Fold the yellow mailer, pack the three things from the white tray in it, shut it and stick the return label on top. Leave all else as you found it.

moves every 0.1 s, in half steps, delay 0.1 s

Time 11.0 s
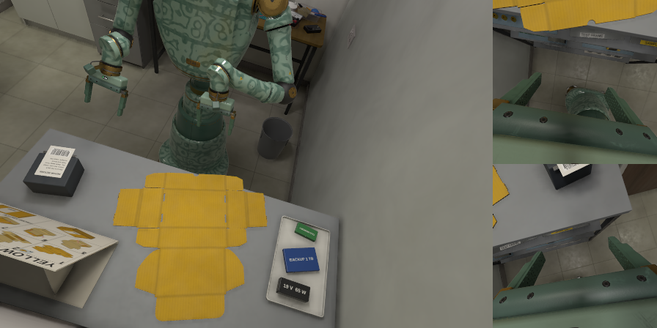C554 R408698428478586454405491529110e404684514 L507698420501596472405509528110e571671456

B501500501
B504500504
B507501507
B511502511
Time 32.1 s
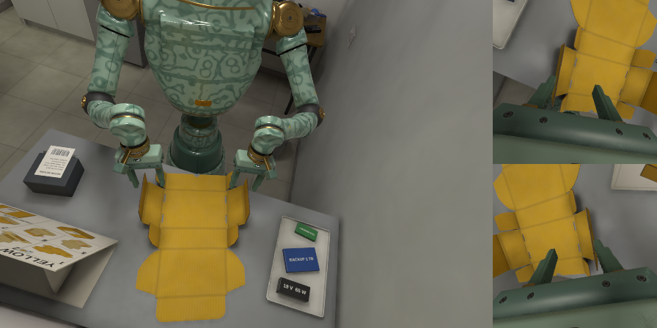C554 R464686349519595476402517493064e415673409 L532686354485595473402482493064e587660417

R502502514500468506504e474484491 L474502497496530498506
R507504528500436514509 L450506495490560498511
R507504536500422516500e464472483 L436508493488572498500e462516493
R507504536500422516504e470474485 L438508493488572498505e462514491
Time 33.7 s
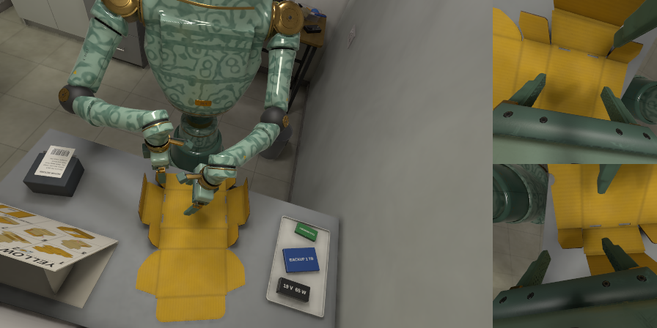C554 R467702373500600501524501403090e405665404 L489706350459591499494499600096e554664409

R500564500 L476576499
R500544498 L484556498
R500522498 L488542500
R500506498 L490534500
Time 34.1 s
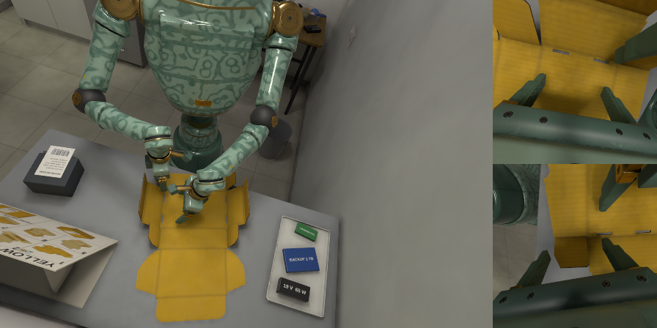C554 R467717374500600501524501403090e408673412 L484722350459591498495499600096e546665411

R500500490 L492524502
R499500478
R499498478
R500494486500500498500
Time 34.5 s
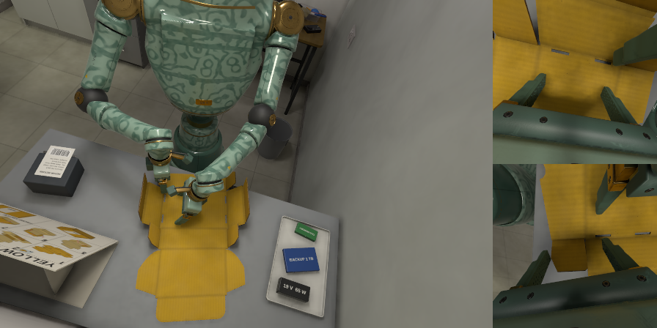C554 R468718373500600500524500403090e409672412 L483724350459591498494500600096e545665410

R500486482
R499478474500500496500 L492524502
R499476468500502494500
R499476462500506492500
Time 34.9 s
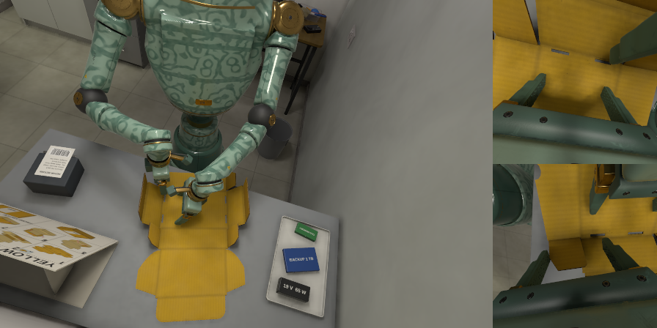C554 R468715370500600501524501403090e409671410 L483724350459591498494500600096e545664410

R499478458498508492500e508492488
R501480454498510492500e510494488
R503486450498510490500e512496488
R503492446498510490500e514496488
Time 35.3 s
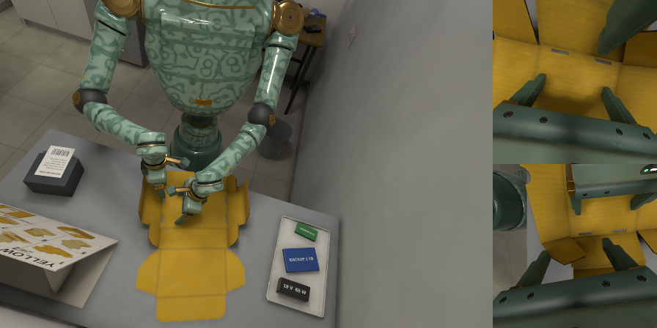C554 R468710364506600503520502402090e410669406 L483724350460591498494500600096e544664410

R503500446498508490500e518496490
R505506450498508492500e520498492
R501508468
hold
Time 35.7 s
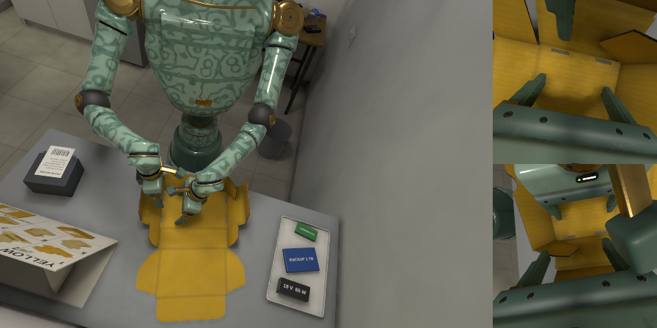C554 R470708354513599503513502401090e414667403 L483724350460591498494500600096e544664410

R498506494
hold
L494518502500498500482
L506486502
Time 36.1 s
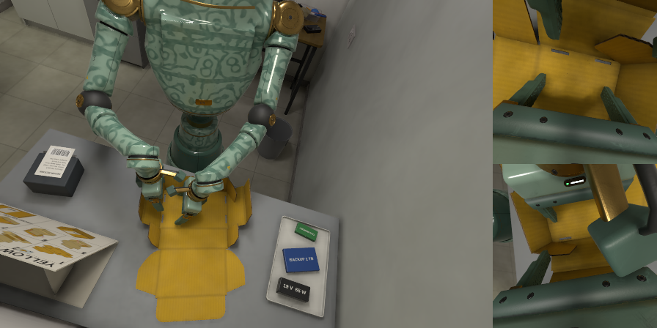C554 R470708353513599503512501401090e415667403 L483724350460591498494500600096e545664410

L520446502498500500477
L532408501
L534402513496500500492
L515432544486498492500
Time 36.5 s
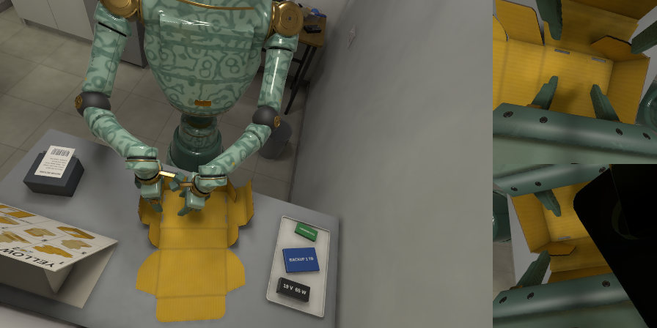C554 R469708352513599503512501401090e414667402 L486714350460592497495501600057e551666411

L494470578476498485493
L480492598470496481500
L476500597470496481491
L478518569478498487500
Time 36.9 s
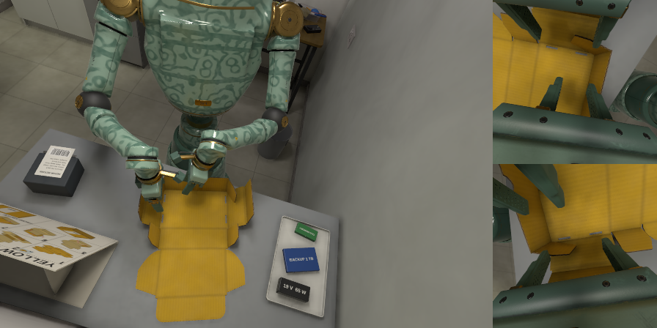C554 R470708352513599503512501401090e415667403 L487705364468593482494517598042e559672418

L481540532486500492491
L486554502494500496500
L488556488498500498484
L492540488
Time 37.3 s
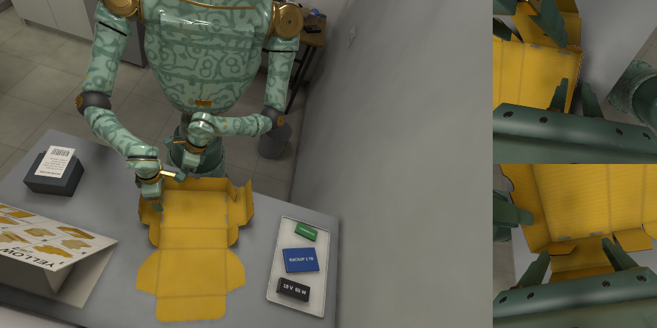C554 R470708352513599503512501401090e415667403 L483712372475592470494529595024e558676424

L496520494
L500506498
hold
hold
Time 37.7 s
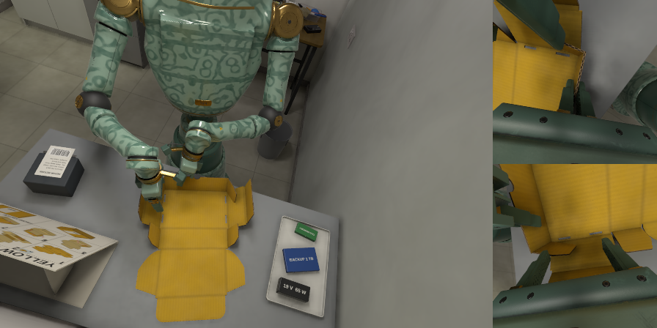C554 R470708352513599503512501401090e415667403 L481718371475592470494529595006e557677424

L500500500500500500497
hold
L500500502
hold
L500500502500500500497
L500500502496500500500
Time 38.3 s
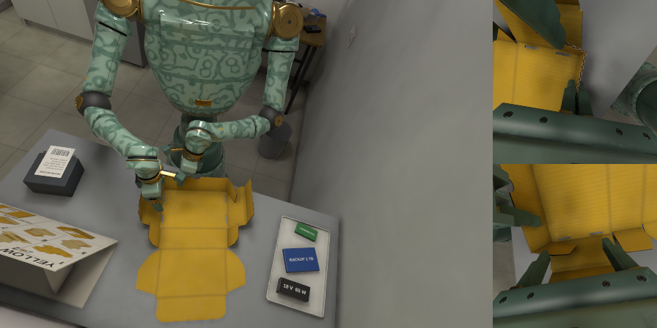C554 R470708352513599503512501401090e415667403 L482718371475592470494530595002e557677424

L500500504494500500500
R498506498 L500500504494500498504
R498494490498502500500 L500504504494500498500
R497474476496506502500 L500512502
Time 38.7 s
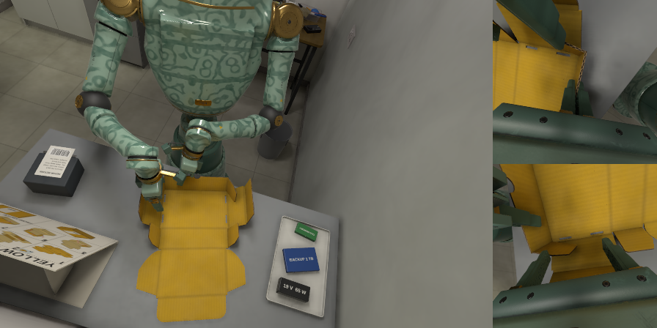C554 R470708352514599504512502401090e415667403 L482718371476591467493533594002e557677425

R499472452496512506508 L500516502
R500492424498520512500
R500512402498524516506
R500518396498526516500
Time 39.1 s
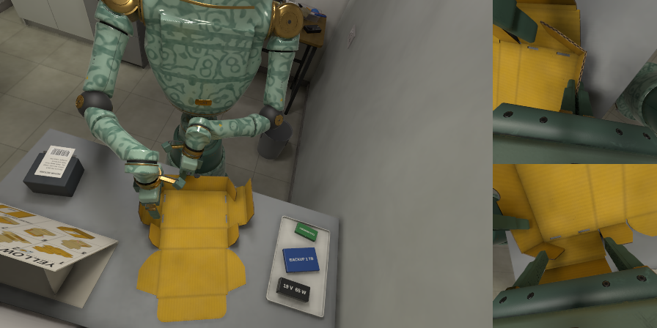C554 R470704346510599502506501400098e419662396 L481718371476590463493536593002e558678426

R500528418498520512500
R499548454498512508500
R498556482
R498546496
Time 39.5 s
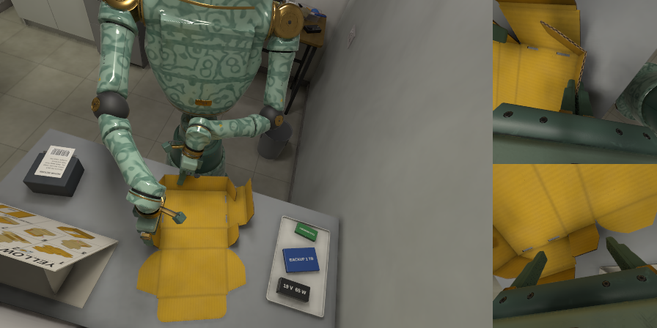C554 R470711327500600502490502401103e434653389 L481718371476590464493536593003e558678426

R500528500
R500512500
hold
hold
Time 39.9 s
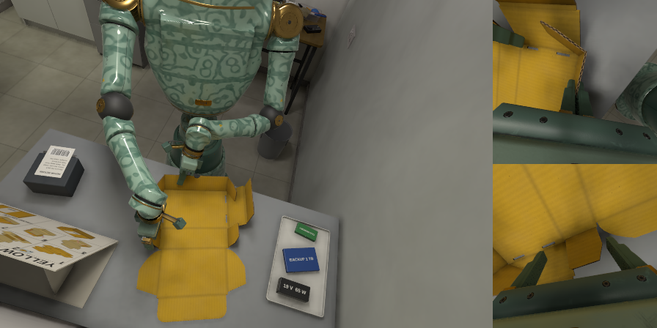C554 R470718327500600501489501401103e436654389 L481718371476590464493536593003e558678426

R500502510
R498500520500498500500
R498498518
R498494512502498498500
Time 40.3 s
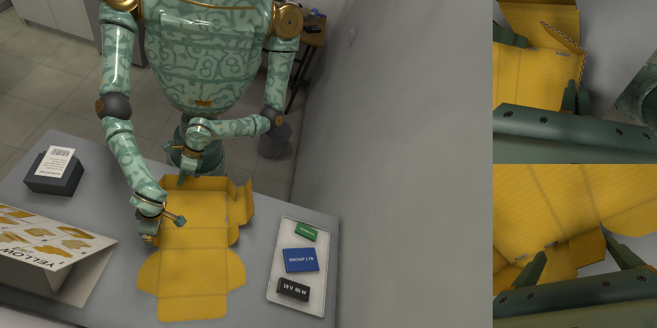C554 R469718329500600500490500401104e434656391 L481718371476590464493536593003e558678426

R498488516504496498500
R497480524506494496500
R497476532508490494500
R495476536510486494500
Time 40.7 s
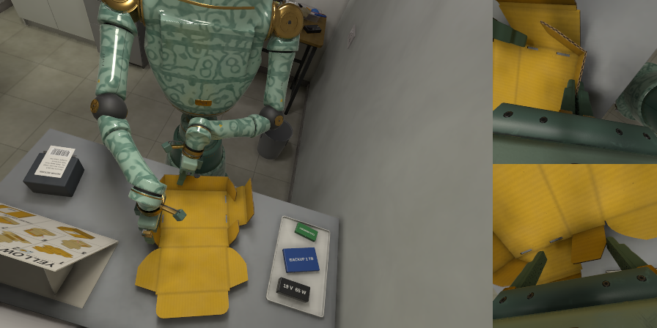C554 R469715331501600500492500400104e430658392 L481718371476590464493536593003e558678426

R493478540512478492500
R491482540512472492500
R491486542512468492500
R493492544514468492500
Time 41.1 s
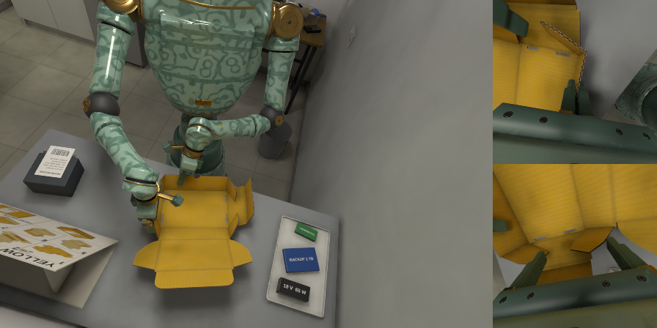C554 R468709337506600505504504400104e423660394 L481718371476590464493536593003e558678426

R491498542514466494500
R493502538512468496500
R497504524508480498500
hold
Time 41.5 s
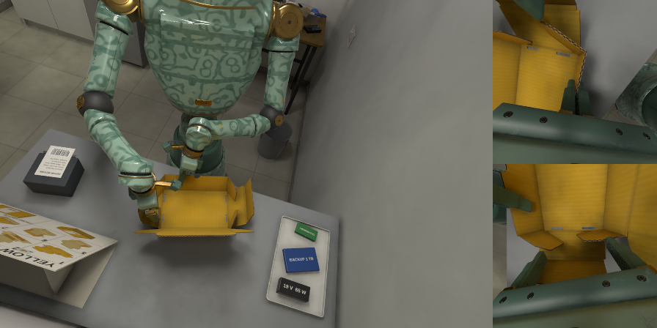C554 R466707346509599514530510405103e419661396 L481718371476590464493536593003e558678426

R500504502
hold
R502504502504502500506
R510506504502510500500
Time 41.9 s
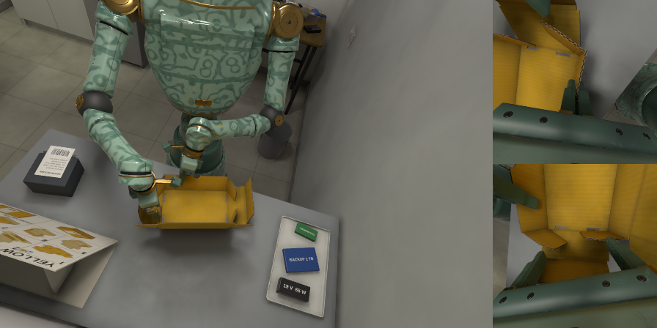C554 R466707347509598515532511406103e418662396 L481718371476590464493536593003e558678426

R518510506498518498500
R516514504490512496500
R510518502486502496500
R510516500492504498500e506520518
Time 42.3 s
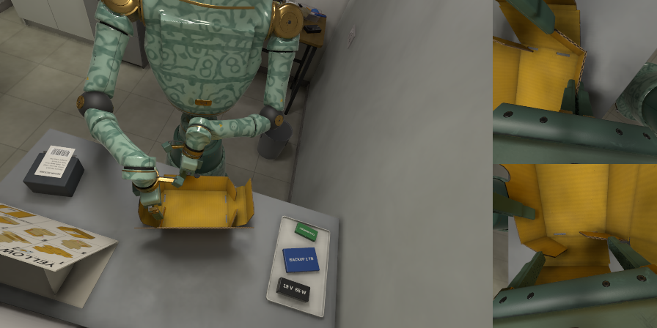C554 R469708348512599508524504403109e418663398 L481718371476590464493536593003e558678426

R514512500500514500500
R520512500502522500500
R520514504502526500500
R516514506500522500500
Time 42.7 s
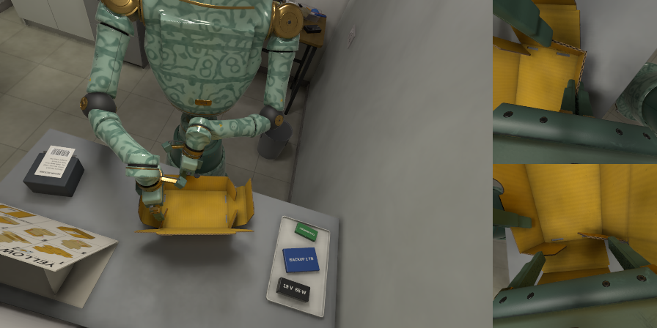C554 R471708347513599505517503401109e419665400 L481718371476590464493536593003e558678426

R508514506500514500500
R504514504500508500500
hold
hold
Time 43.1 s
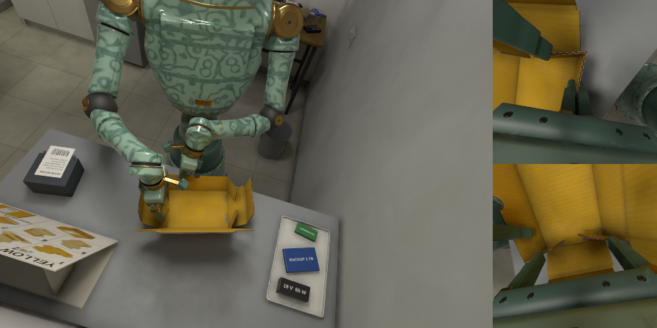C554 R473708348513599503505502400110e420666400 L481718371476590463493536593003e558678426

hold
L502514498504502498521
hold
hold
L498500500502500500500
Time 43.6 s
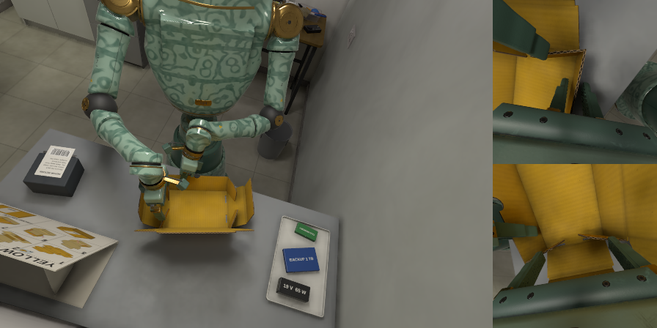C554 R473708348514599503505502400110e420666400 L482720371476590465494535594024e558678426

L500494502502500500504
L506464512
L514430522500496502500
L530420521502482506500
